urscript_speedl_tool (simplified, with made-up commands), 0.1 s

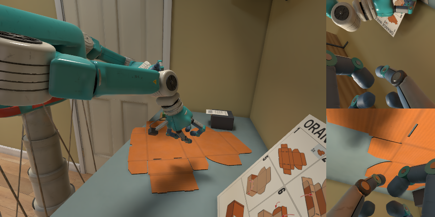R 91 261 486, 44 88 20, 28 -34 90, 6, tips 0 0 123, 20 0 91, 0 20 91, -20 0 91. L 7 87 675, 44 6 -90, 5 100 9, 6, tips 0 0 123, 19 0 91, 0 -19 91, -19 0 91. Base. Camera 373, 1 30 95, 100 -2 0

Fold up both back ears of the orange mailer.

right: speedl(in_tool([0.000, 0.000, 0.000, 0.00, 0.00, 0.00]), a=5)
right: rq_move(242)
right: set_thumb([0.000, 0.000, 0.000])
right: set_index([0.000, 0.000, 0.000])
right: set_middle([0.000, 0.000, 0.000])
right: set_ring([0.000, 0.000, 0.000])
left: speedl(in_tool([-0.173, 0.206, 0.039, -1.03, -0.53, -0.08]), a=5)
left: rq_move(243)
left: set_thumb([0.000, 0.000, 0.000])
left: set_index([0.000, 0.000, 0.000])
left: set_middle([0.000, 0.000, 0.000])
left: set_ring([0.000, 0.000, 0.000])
set_base([0.000, 0.000, 0.00])
